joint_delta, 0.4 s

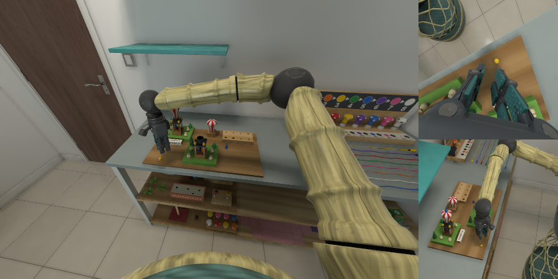R joints 110 5 77 93 110 79 -45, 652 230 97, -1 -1 -100, 79 61 -1, 24. Torso joints 514. Camera 136 1 555, 78 1 -62, 1 -100 0

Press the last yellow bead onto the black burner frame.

R475478483487475473504500
